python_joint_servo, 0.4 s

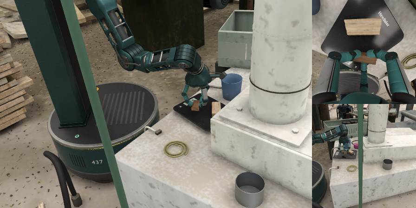R joints 37 19 90 41 -104 104, 447 -189 363, -1 0 -100, -63 -78 1, 27, tips 0 -17 148, 14 8 148, -28 16 153. Torso joints 216. Camera 377 -1178 1033, -8 83 -55, 99 2 -12
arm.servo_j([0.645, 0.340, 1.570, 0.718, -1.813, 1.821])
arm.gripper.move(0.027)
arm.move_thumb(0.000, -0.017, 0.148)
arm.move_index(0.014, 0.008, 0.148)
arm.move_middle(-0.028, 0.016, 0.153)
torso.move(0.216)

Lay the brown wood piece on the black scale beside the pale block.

arm.servo_j([0.648, 0.327, 1.503, 0.712, -1.755, 1.753])
arm.gripper.move(0.012)
arm.move_thumb(0.000, -0.014, 0.147)
arm.move_index(0.006, 0.004, 0.144)
arm.move_middle(-0.007, 0.004, 0.143)
